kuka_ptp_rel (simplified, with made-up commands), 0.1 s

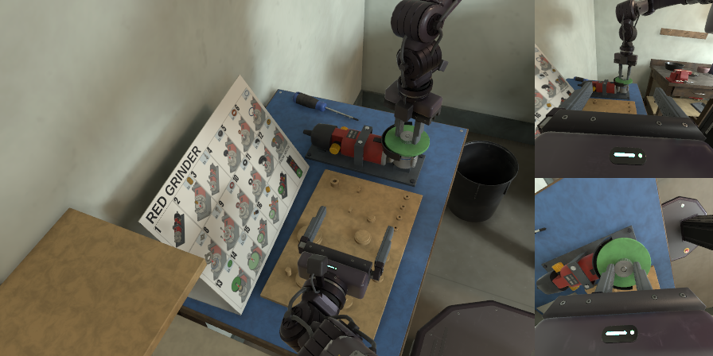R joints 85 50 -109 113 -70 -12 79, 392 -197 115, 0 0 -100, -96 30 0, 33. L joints 51 69 -95 96 3 64 -131, 406 148 212, -1 -100 0, -100 1 0, 110. Torso joints 844. Base. Camera 267 609 898, 36 -55 -75, -90 -42 -12

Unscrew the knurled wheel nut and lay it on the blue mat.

R: PTP_REL {A1 0.56, A2 0.26, A3 -0.77, A4 0.39, A5 0.77, A6 -0.12, A7 -12.57}
R: GRIP(0.0)
